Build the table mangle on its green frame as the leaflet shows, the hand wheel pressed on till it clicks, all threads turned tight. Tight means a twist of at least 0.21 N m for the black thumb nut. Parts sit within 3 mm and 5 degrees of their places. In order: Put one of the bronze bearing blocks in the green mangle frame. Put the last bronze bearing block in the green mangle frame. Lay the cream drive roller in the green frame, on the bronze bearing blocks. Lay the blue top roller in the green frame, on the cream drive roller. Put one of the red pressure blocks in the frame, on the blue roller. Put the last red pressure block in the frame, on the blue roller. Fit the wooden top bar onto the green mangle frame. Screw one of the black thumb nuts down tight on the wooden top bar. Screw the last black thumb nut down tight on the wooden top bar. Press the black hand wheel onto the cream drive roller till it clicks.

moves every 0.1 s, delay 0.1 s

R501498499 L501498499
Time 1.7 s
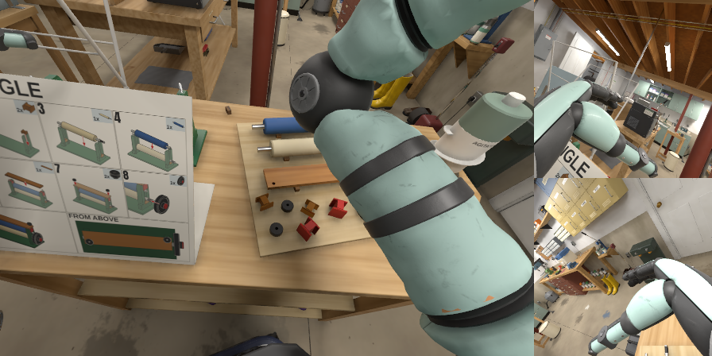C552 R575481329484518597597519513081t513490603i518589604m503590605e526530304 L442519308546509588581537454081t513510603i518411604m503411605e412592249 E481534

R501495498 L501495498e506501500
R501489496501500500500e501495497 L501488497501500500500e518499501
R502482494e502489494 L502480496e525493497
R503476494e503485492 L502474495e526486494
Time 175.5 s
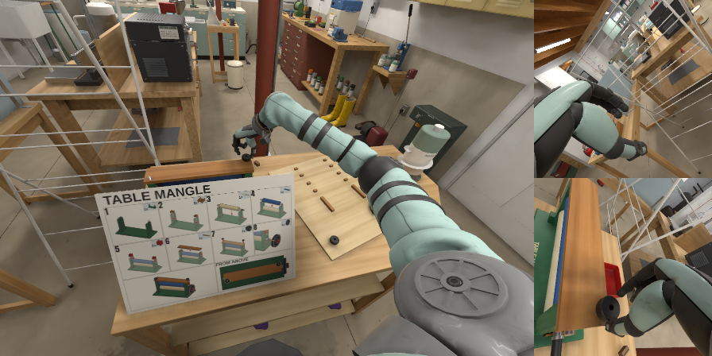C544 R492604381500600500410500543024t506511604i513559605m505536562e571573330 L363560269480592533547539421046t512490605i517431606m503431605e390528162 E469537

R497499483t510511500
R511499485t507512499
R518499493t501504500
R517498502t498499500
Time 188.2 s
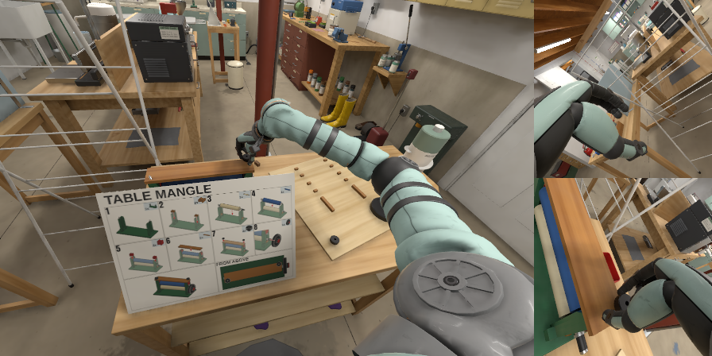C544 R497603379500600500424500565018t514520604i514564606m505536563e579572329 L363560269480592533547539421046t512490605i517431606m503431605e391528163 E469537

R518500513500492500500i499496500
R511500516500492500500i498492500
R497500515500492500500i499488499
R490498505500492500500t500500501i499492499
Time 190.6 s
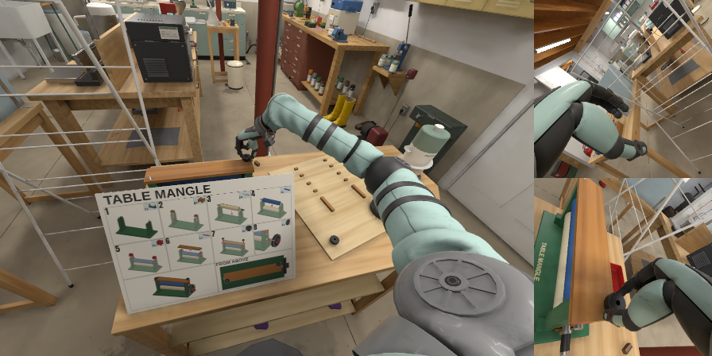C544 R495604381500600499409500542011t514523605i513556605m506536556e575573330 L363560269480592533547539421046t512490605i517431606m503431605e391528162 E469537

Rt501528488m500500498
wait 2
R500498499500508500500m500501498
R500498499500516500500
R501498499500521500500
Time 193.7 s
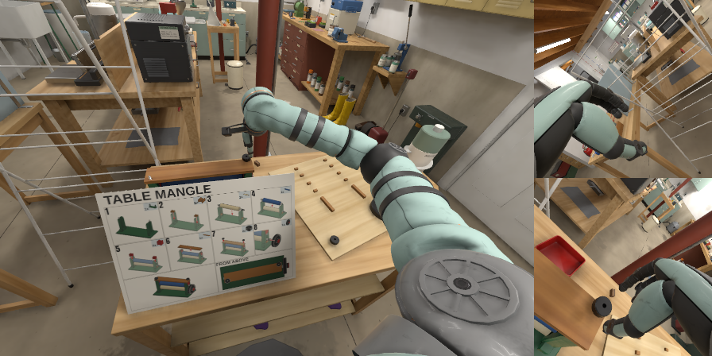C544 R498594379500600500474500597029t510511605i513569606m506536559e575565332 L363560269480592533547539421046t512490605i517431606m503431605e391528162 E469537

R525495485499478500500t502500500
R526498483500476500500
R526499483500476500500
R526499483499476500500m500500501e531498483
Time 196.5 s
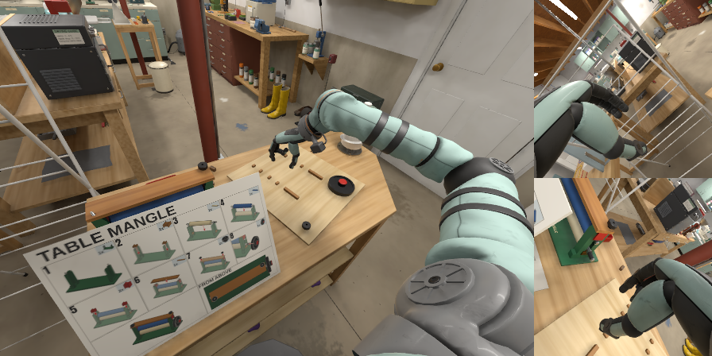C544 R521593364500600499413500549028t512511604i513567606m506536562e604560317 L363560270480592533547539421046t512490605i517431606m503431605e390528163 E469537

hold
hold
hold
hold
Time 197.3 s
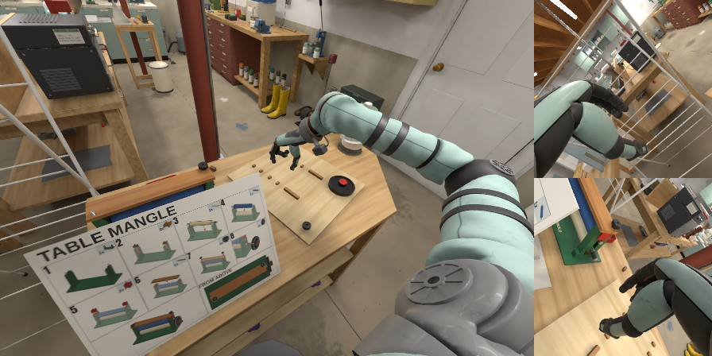C544 R524596362500600499409500542028t512511604i513567606m506536562e606562315 L363560270480592533547539421046t512490605i517431606m503431605e391528163 E469537

R521526486500480500500
R525531483500477500500
R527535482500474500500
R527536481500473500500
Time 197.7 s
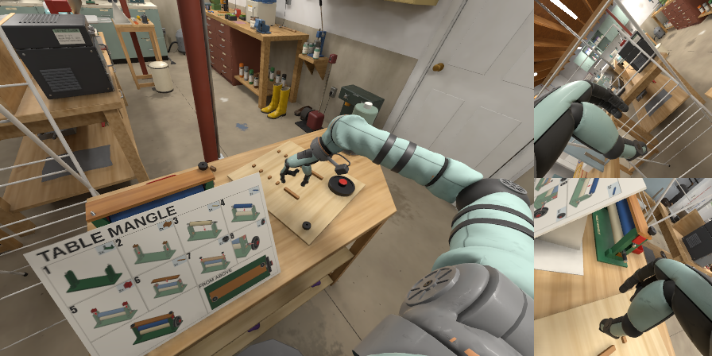C544 R534610355500600500400500508028t512511604i513567606m506536562e611569308 L363560270480592533547539421046t512490605i517431606m503431605e391528163 E469537

R526535481500473500500
R524531483500476500500
R521527486500479499500
R516521489500484499500
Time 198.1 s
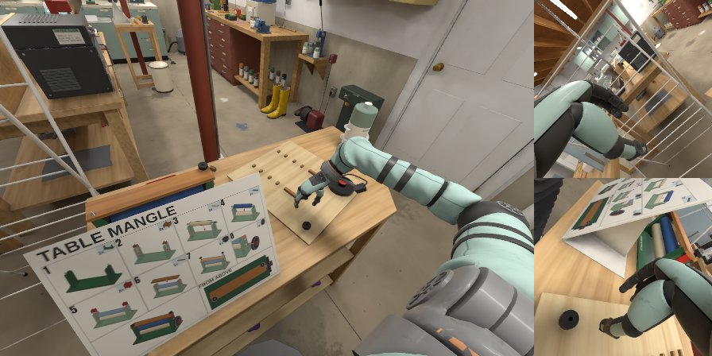C544 R545626348499600500405499469028t512511604i513567606m506536562e613576303 L363560270480592533547539421046t512490605i517431606m503431605e391528163 E469537

R511515491500489500500e499511496
R506506495501494500500
hold
R500499499500500499500
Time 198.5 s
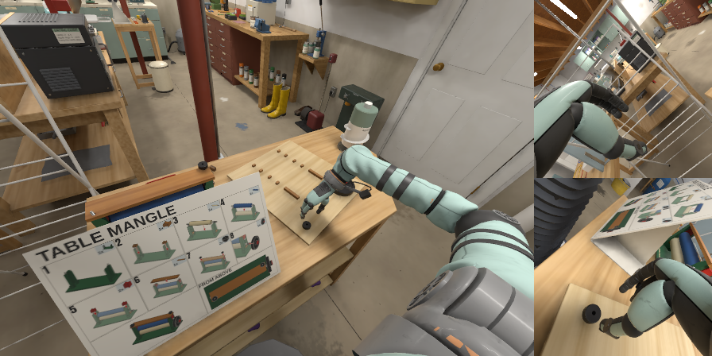C544 R547629346499600500408500462028t512511604i513567606m506536562e613579301 L363560270480592533547539421046t512490605i517431606m503431605e391528163 E469537

R500499499
R501501499
R501512500
R500523500
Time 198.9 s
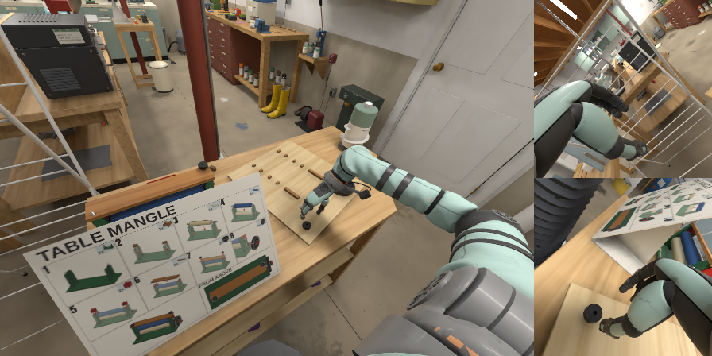C544 R548633346500600500408500462028t512511604i513567606m506536562e613580301 L363560270480592533547539421046t512490605i517431606m503431605e391528163 E469537

R500524499500500499500
R500520499
R500517499
R500514499500500500500
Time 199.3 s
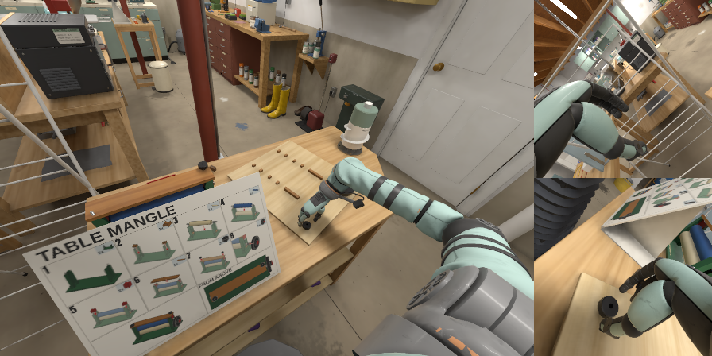C544 R547641346501600500408500462028t512511604i513567606m506536562e610586300 L363560270480592533547539421046t512490605i517431606m503431605e391528163 E469537

R501507499
hold
R500499499
hold
hold
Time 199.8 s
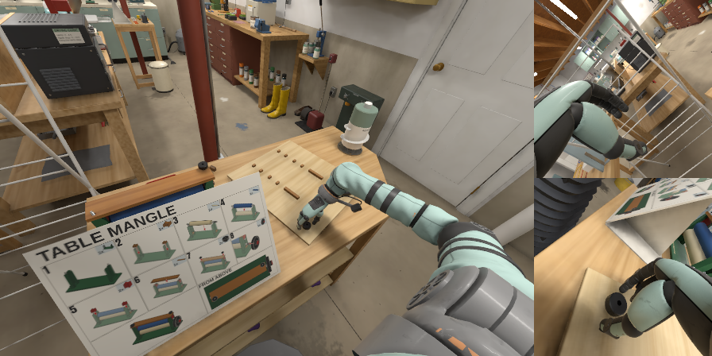C544 R548644346501600500408501462028t512511604i513567606m506536562e609588300 L363560270480592533547539421046t512490605i517431606m503431605e391528163 E469537

hold
Rt500505500i500495500
hold
Ri500495500
Rt500504500i500494500
Rt500504500i500493500
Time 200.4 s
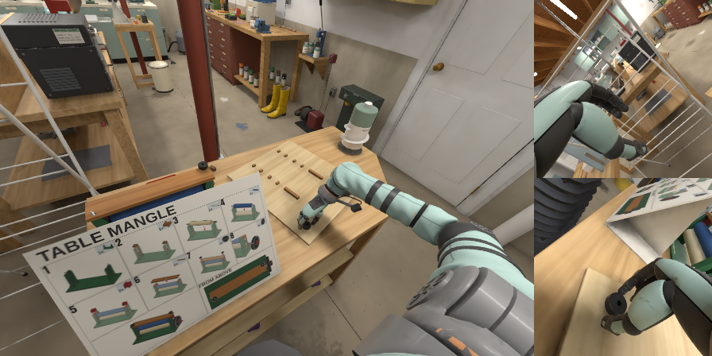C544 R548644346501600500408501462020t512516604i513561606m506536562e609588300 L363560270480592533547539421046t512490605i517431606m503431605e391528163 E469537

Rt500504500i500494500
Rt500504500i500493500
Rt500505500
Rt501503499i501495498
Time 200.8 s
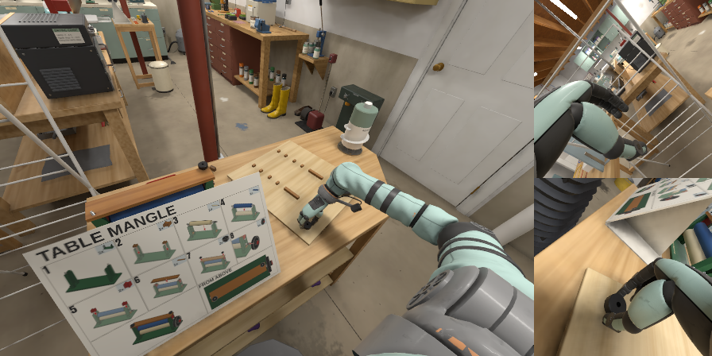C544 R548644346501600500408501462015t512519605i512556606m506536562e609588300 L363560270480592533547539421046t512490605i517431606m503431605e391528163 E469537

Rt501508498i501492497m500500498
Rt501511497i502488496m500500497
Ri502490497
R500491499t501512498i502489497m500500497
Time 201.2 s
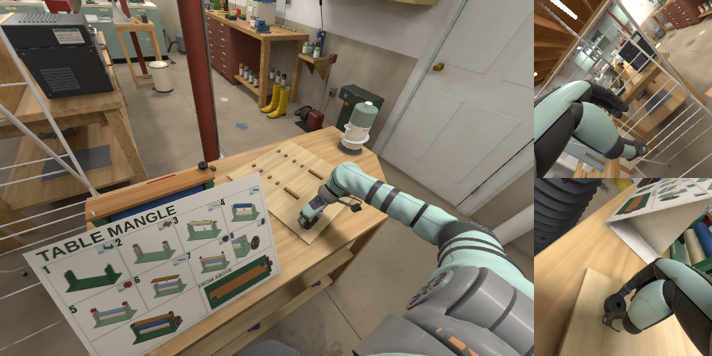C544 R547643346501600500408501462014t513519604i513555605m506536560e609588300 L363560270480592533547539421046t512490605i517431606m503431605e391528163 E469537

R499477500t501509498i501491497m500500497
R496465501t501506499i500494499
R490458502t501505499i500495499m500500497
R482457505
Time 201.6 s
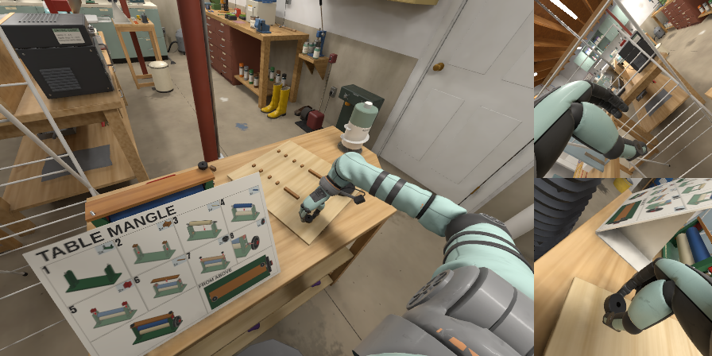C544 R544628347501600500408501462014t513519604i513555606m506536556e611580303 L363560270480592533547539421046t512490605i517431606m503431605e391528163 E469537

R474459508m500501499
R469461509t500505499
R468461510
R467461510
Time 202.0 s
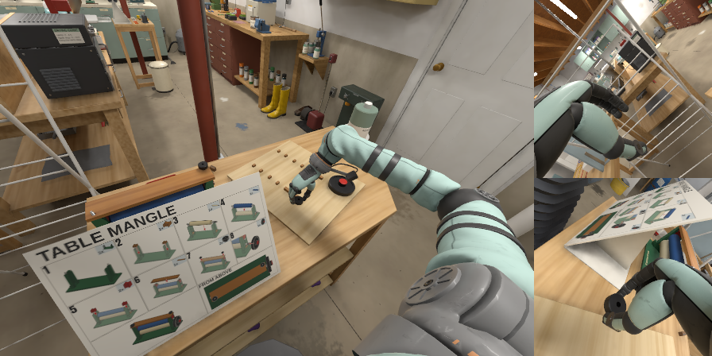C544 R530611352501600500408501462015t513519604i513555606m506537556e605573313 L363560270480592533547539421046t512490605i517431606m503431605e391528162 E469537

R467461510
R466461509
R466462509
R467462510t501506499i501493498
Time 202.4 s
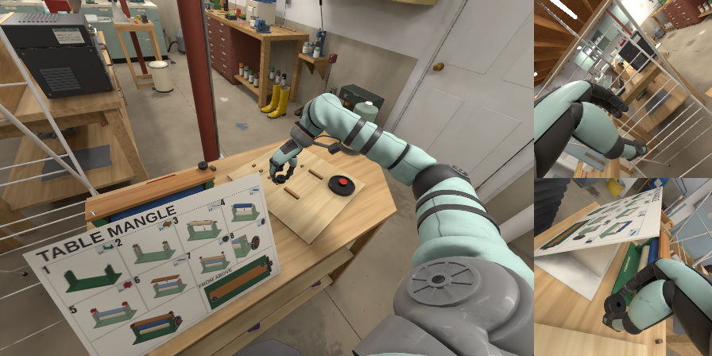C544 R517596356501600499408501462015t513519604i513555606m506537556e593567324 L363560269480592533547539421046t512490605i517431606m503431605e391528162 E469537

R466462510t501507499i501492498m500500499
R464463508t501509499i501491498
R462466506t501510498m500500498
R459470504t501511498i502490497
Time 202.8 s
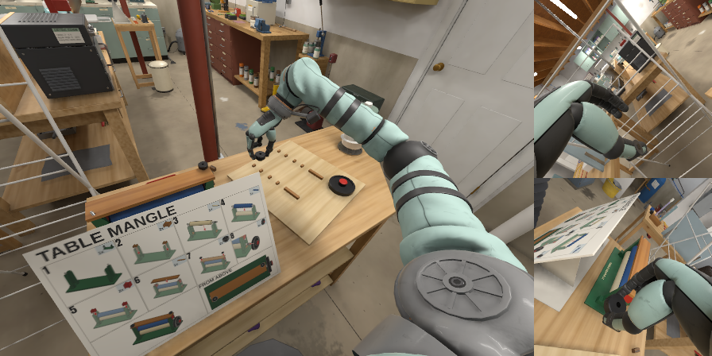C544 R501581360501600499408501462014t513519604i513555606m506537555e577561332 L363560269480592533547539421046t512490605i517431606m503431605e391528162 E469537

R456476501i502489497m500501498
R453482498
R452487496
R451492494
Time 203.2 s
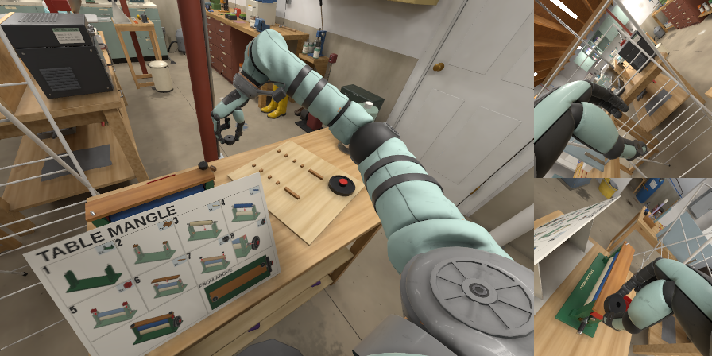C544 R480573360501600499408501461014t513519604i514554605m506538553e557556336 L363560269480592533547539421046t512490605i517431606m503431605e391528162 E469537

R450496491
R450499490
R450500491
R451501490
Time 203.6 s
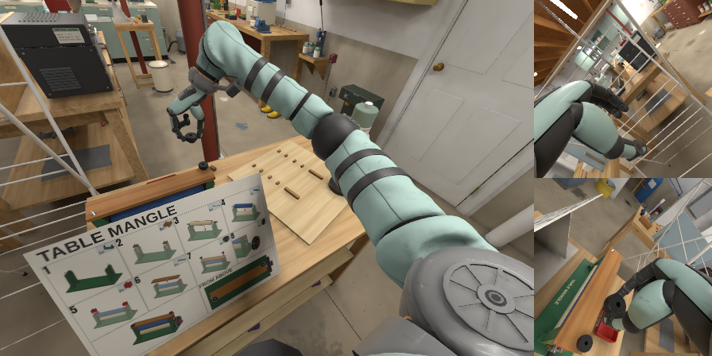C544 R457572356502600499408501462014t513519604i514554605m506538553e536553334 L363560269480592533547539421046t512490605i517431606m503431605e391528162 E469537

R452502487
R453505483
R455508479
R459511475
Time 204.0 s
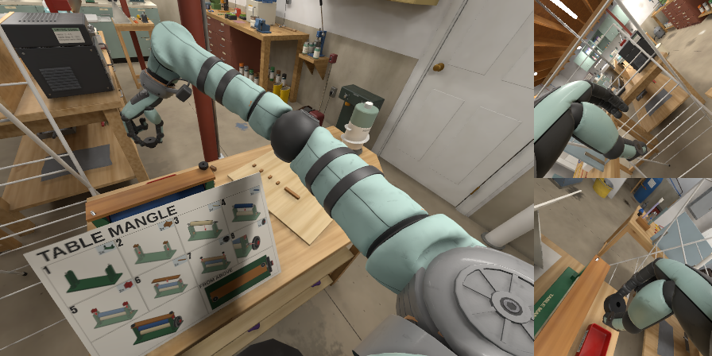C544 R436574349502600499408501462014t513519604i514554605m506538553e517550327 L363560269480592533547539421046t512490605i517431606m503431605e392528162 E469537

R463515471
R466519467
R470520465
R473521464
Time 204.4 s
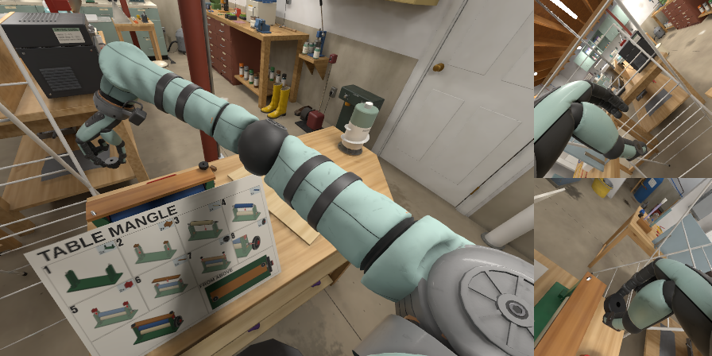C544 R420582335502600500408501462014t513519604i514554605m506538553e506553319 L364560269480592533547539421046t512490605i517431606m503431605e392528162 E469537

R474521465t501510498i500491498
R480522471t501509498i500492498
R489524482i501491497
R496519492t501508498i501492497
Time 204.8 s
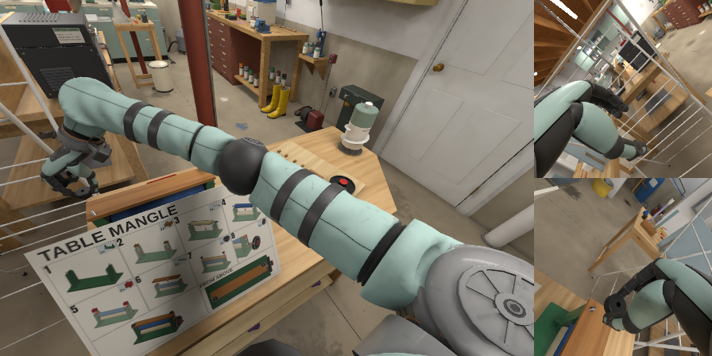C544 R411593324501600500408501462015t513519604i513555606m506538553e500558313 L364560269480592533547539421046t512490605i517431606m503431605e392528163 E469537

R501508498t501505499i501495499
Rm500499502
hold
Rm500499503
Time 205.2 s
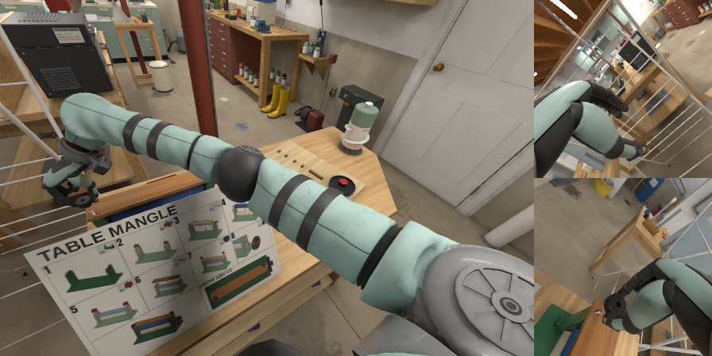C544 R410595323501600500408501462015t513519604i513555606m506537555e500559313 L364560269480592533547539421046t512490605i517431606m503431605e392528162 E469537

hold
R502498499
R503498499
hold
hold
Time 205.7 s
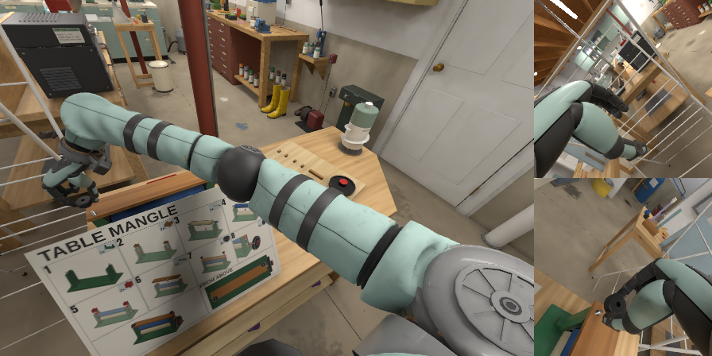C544 R410595323501600500408501462015t513519604i513555606m506537556e500559313 L364560269480592533547539421046t512490605i517431606m503431605e392528162 E469537

hold
R500505499500500499500
R499511499499500497500
R500511499
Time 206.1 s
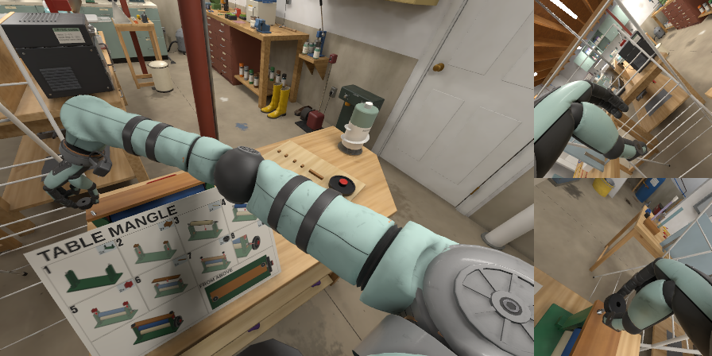C544 R410598323503600499408502462015t513519604i513555606m506537556e497559311 L364560269480592533547539421046t512490605i517431606m503431605e391528162 E469537

R501508499
R502505500
R503503500
R503503499
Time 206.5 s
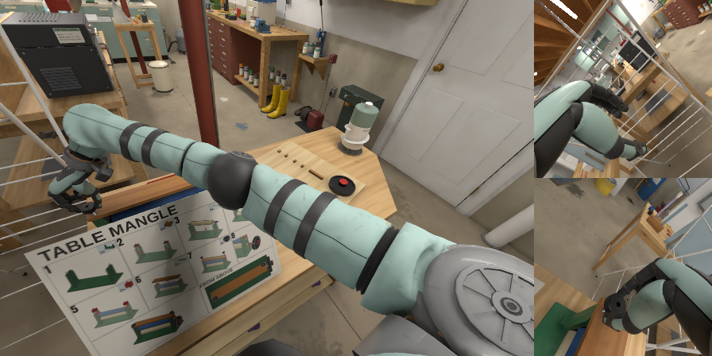C544 R409602323504600499408503462015t513519604i513555606m506537556e497560310 L364560269480592533547539421046t512490605i517431606m503431605e392528162 E469537

R502503499
hold
R502499499501502500500
R502498499501510500500
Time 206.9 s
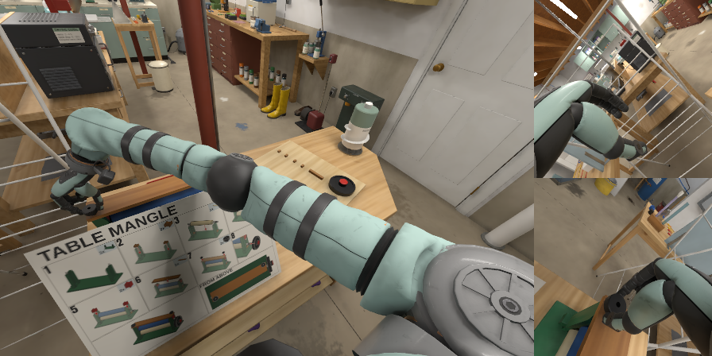C544 R409603323504600499406503465015t513518604i513555606m506537556e497561310 L364560269480592533547539421046t512490605i517431606m503431605e392528162 E469537

R502498499501519500500
R503498499501529500500
R503498499501537500500t501506499e514496514
R502499498501540500500t501507499i501493498
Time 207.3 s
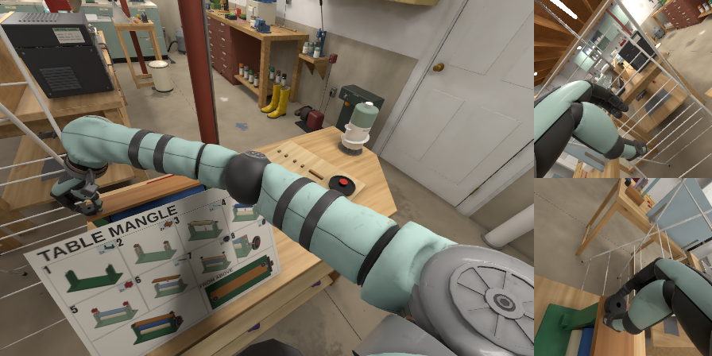C544 R409603323504600499401504511014t512519604i513555606m506537556e504563316 L364560269480592533547539421046t512490605i517431606m503431605e392528162 E469537

R502498498501539500500t501508499i501491498m500500499
R502498499501533500500i501490497m500501498
R502498499501525500500t503508498i501488496m500500498
R502498499501514500500t504509498i502487496m500501498
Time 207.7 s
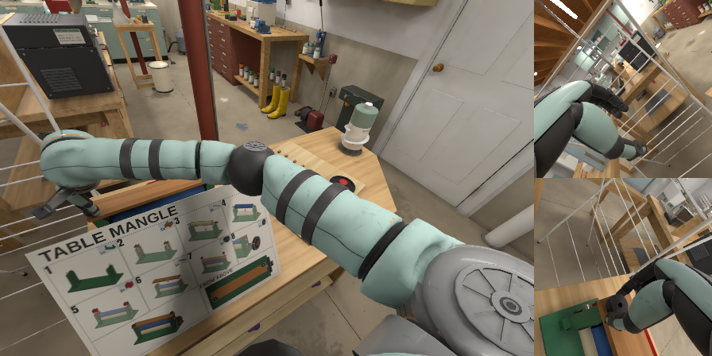C544 R409603323503600499415503553013t511521604i512555605m506537554e503559316 L364560270480592533547539421046t512490605i517431606m503431605e392528162 E469537

hold
Ri502488497
hold
R502498498t502507499i501491498
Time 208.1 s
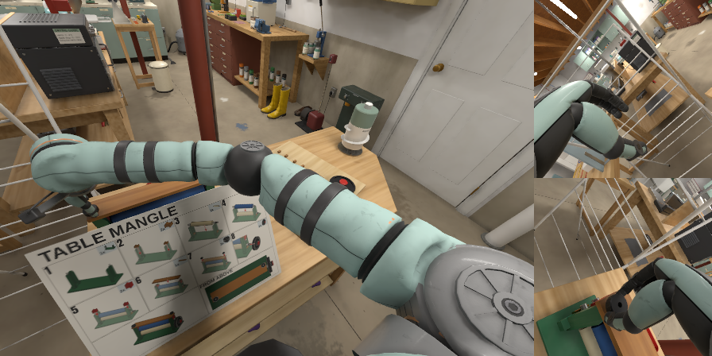C544 R409603323503600499416503554014t512521604i513556606m506538553e503559316 L364560269480592533547539421046t512490605i517431606m503431605e392528162 E469537

R502497493500498502500t500502499i500497499
R504497489500497503500t500499500i500500499
R510497495500496502500t500498500i500500499
R515498504500496501500t500496501i501500500
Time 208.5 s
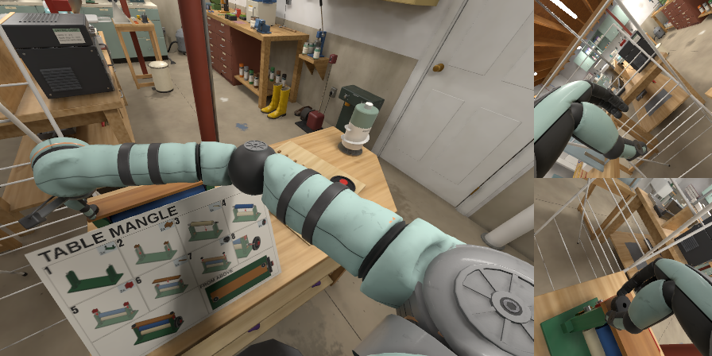C544 R411603321500600500414500551016t512521604i513562606m506538553e506560318 L364560269480592533547539421046t512490605i517431606m503431605e392528162 E469537

R518498511500497500500t500498500
R517498514500497499500i500492499
R505498515500496499500i500486499
R490498513499496500500i501486498
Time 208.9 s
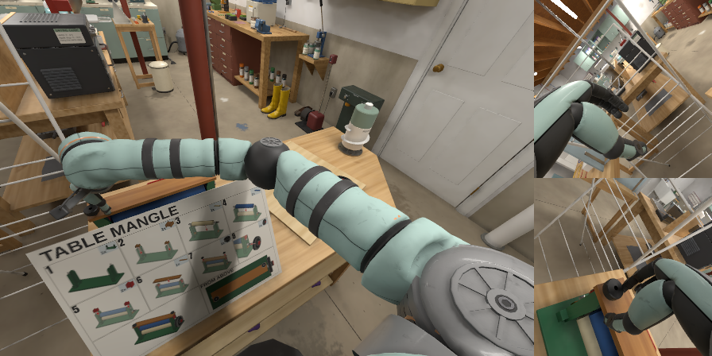C544 R415603326500600500411500546018t512519604i513560606m506538553e510561321 L364560270480592533547539421046t512490605i517431606m503431605e391528162 E469537

R483498505500497500500i500496499m500499502
R484499497500497500500i500502500m500499504
R490499491500496500500t501500501i499505501m499500505
R495498486500496500500m499500505
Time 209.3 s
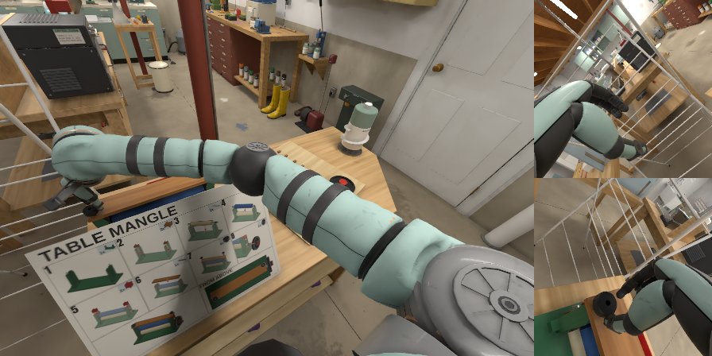C544 R408603326501600500409501541020t507515604i513559606m505537557e504560317 L363560270480592533547539421046t512490605i517431606m503431605e392528163 E469537

R493498483500497500500t506504501m500499504
R490499483500497501500t508507500m500499503
R500499483500496501500t509511500
R514499487500497500500t505511499
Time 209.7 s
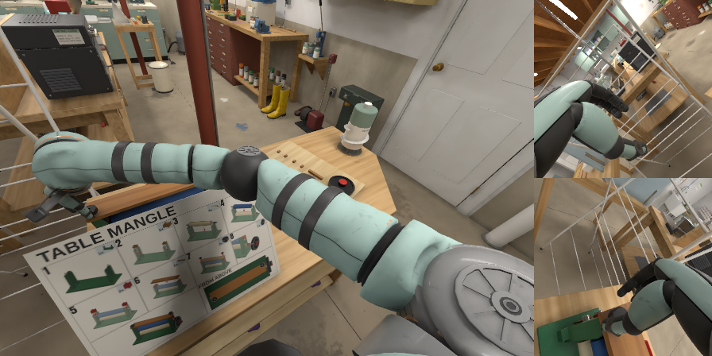C544 R406603320500600500407500536017t513518605i513560606m505536561e502561315 L363560270480592533547539421046t512490605i517431606m503431605e391528163 E469537

R520498496500497500500t500503499
R519498504500496500500t498499500m500500501
R514498511500496500500t498497500
R508499514500497500500
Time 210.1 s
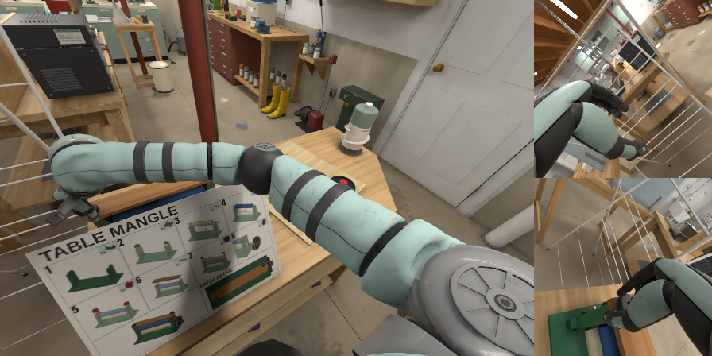C544 R412603321500600500405500530018t513520604i514565606m505536562e509562321 L364560270480592533547539421046t512490605i517431606m503431605e391528163 E469537

R510499518500497499500i499495499e507498506
R512499519500497500500i499491498
R502499517500497500500i499487498
R488498511500497500500i500487498
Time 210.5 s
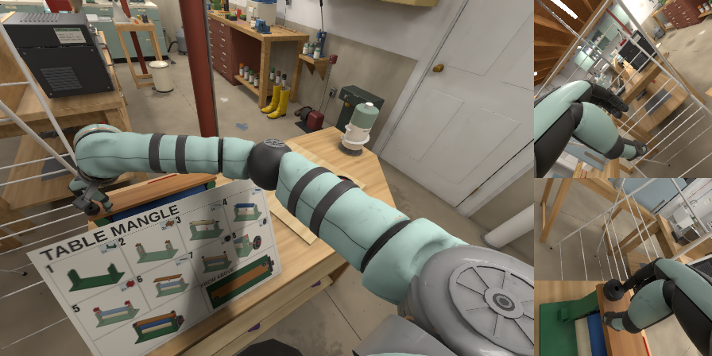C544 R414603327500600500403500526016t513519604i513560605m505536562e511562322 L364560270480592533547539421046t512490605i517431606m503431605e392528162 E469537

R483498501500497500500i500496500
R485499492500497500500i500501501m500500501
R491498487500497500500i500503501
R497498484500497501500
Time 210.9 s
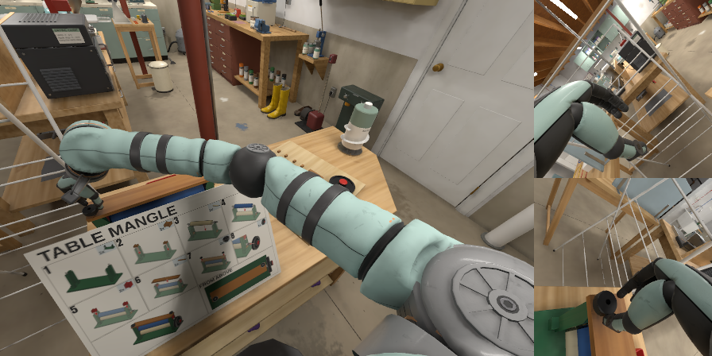C544 R407603325501600500402501521021t507514604i513558605m505536562e504561317 L363560269480592533547539421046t512490605i517431606m503431605e392528162 E469537

R496498482500497501500t505505500
R494498481500496500500t507508500
R504498484500496500500t507511500
R516499489500497500500t505511499
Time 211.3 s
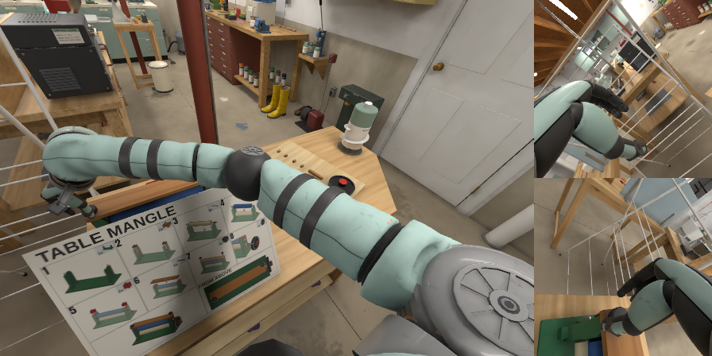C544 R408603319501600500401501515015t514520605i513559605m505536562e504562317 L363560269480592533547539421046t512490605i517431606m503431605e392528163 E469537

R521499499500497500500t500503500
R518499508500497500500t499499500
R510499513499496500500t498497500
R504498515500496500500
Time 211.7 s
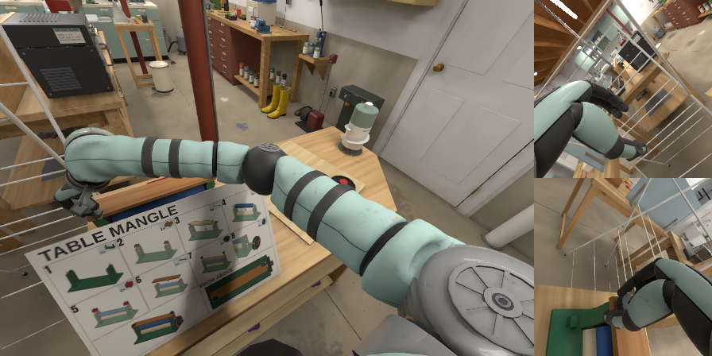C544 R413603320500600499400500510016t514521605i514562606m505536562e509563321 L364560270480592533547539421046t512490605i517431606m503431605e391528163 E469537

R506499519500497500500
R508499521500498500500i499492499
R499499517500498500500i499488498
R487499508500497500500i500489498
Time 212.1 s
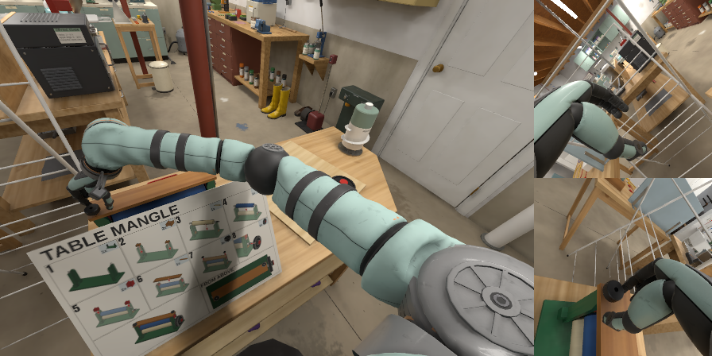C544 R413603328500600499400500505016t513519604i512560605m505536562e509563320 L364560270480592533547539421046t512490605i517431606m503431605e392528162 E469537

R483498497501496500500i500497499
R486498489501497500500i501501501
R494499485500497500500i500503501
R501498483500496501500
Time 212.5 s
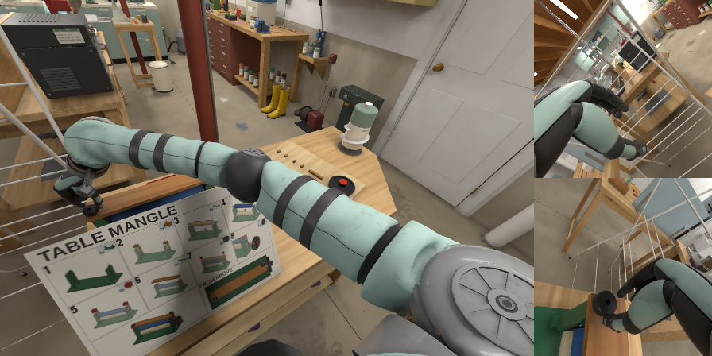C544 R407603326501600500400501500019t508516604i513559605m505536562e502562315 L363560269480592533547539421046t512490605i517431606m503431605e392528162 E469537

R500498481500497501500
R498498480500497500500t508508500
R507498484500497500500t508511500
R518499492500497500500t506511499
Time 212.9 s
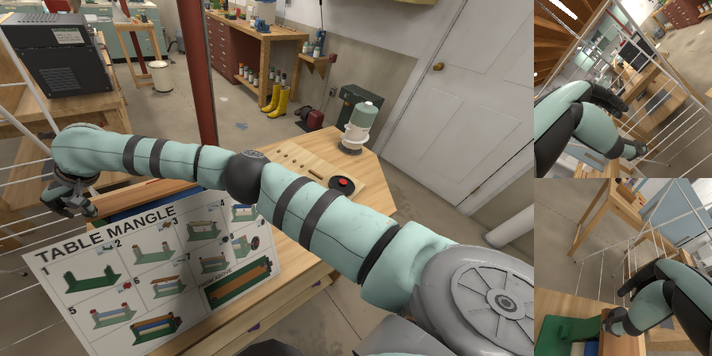C544 R409603318501600500400501494016t514520605i513559605m505536562e504563316 L363560269480592533547539421046t512490605i517431606m503431605e392528163 E469537

R520499503500496500500t500503500
R516498511499496500500t498499500
R508499514499497500500
R501499515500497500500t499498500
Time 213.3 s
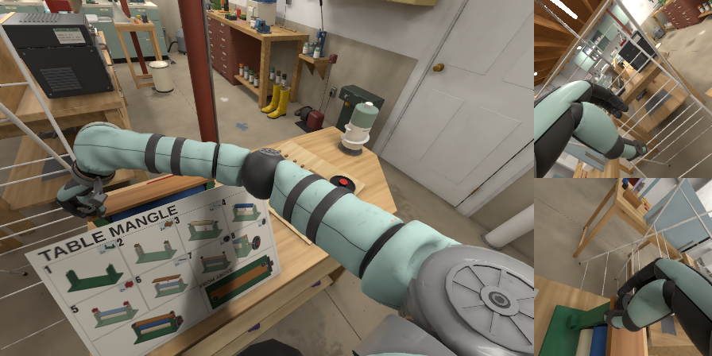C544 R413603321500600499401500489016t513521605i514562606m505536562e509565320 L364560270480592533547539421046t512490605i517431606m503431605e391528162 E469537

R502499520501497500500i499497500
R503499521500497500500i499492499
R495499515500497500500i500488499
R485498504500497500500i500489498
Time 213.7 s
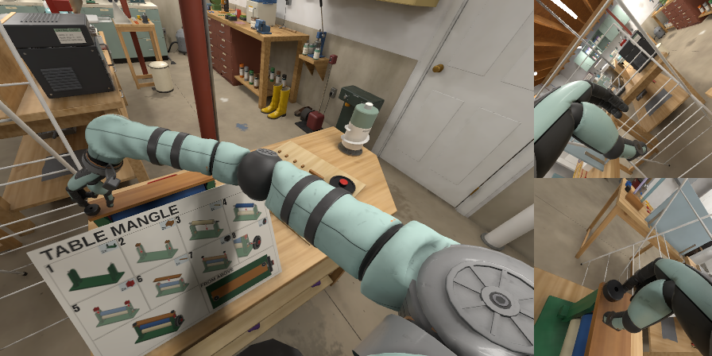C544 R411603329500600499401500483015t513520605i513559605m505536562e505564317 L364560270480592533547539421046t512490605i517431606m503431605e391528162 E469537

R484498493501497500500i500497499
R489498486501497500500i500501500
R498498484501497500500i500503501
R504499483500497501500t501501500
